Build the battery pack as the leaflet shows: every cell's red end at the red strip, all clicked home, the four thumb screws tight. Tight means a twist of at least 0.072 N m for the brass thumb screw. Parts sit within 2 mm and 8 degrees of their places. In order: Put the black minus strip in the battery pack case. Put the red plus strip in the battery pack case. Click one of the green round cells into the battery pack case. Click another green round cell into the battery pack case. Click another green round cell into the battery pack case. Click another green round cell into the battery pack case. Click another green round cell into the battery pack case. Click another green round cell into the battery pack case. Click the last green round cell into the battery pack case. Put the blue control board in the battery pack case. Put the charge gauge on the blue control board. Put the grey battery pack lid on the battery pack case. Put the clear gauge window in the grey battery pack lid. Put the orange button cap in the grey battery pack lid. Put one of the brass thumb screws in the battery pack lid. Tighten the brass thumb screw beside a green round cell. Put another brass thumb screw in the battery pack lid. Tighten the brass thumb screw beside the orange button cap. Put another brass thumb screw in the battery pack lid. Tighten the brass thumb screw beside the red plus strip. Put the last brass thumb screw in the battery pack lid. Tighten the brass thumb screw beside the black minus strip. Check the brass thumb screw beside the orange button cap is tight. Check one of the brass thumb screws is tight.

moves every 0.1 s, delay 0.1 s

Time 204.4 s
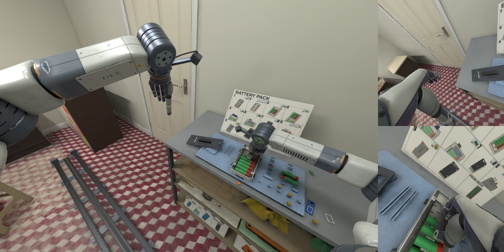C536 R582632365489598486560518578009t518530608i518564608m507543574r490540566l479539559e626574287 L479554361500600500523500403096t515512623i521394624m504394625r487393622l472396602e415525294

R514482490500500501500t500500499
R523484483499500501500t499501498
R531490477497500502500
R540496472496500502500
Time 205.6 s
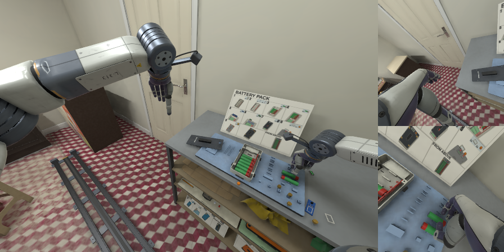C536 R621628337482596476558530576008t517530606i518564608m507543574r490540566l479539559e637541255 L479554361500600500523500403096t515512623i521394624m504394625r487393622l472396602e415525294

R507511495
R501507499
R500504500
hold
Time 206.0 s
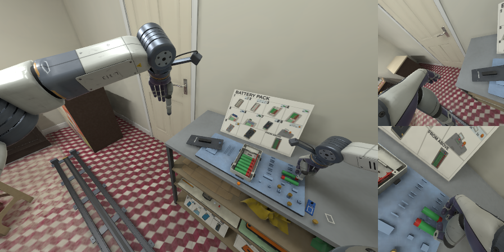C536 R624631335482595476558530576008t517530606i518564608m507543574r490540566l479539559e637541255 L479554361500600500523500403096t515512623i521394624m504394625r487393622l472396602e415525294

hold
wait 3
R500501500
R500503500
R500507499
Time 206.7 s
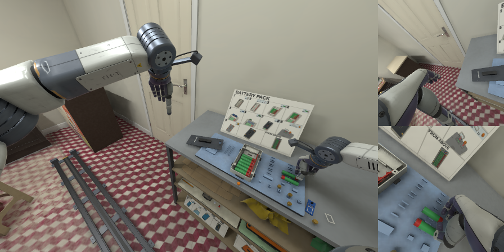C536 R624632335482595476558530576008t517530606i518564608m507543574r490540566l479539559e637541255 L479554361500600500523500403096t515512623i521394624m504394625r487393622l472396602e415525294

R500510499
R500510499
R500509500
R500506500
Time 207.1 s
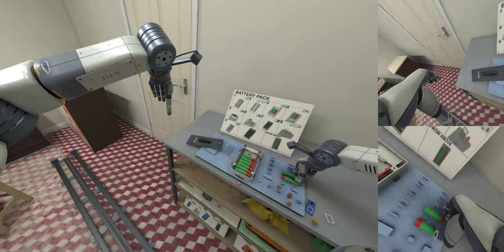C536 R624636334482595476558530576008t517530606i518564608m507543574r490540566l479539559e637542256 L479554361500600500523500403096t515512623i521394624m504394625r487393622l472396602e415525294

hold
R499502500
hold
hold
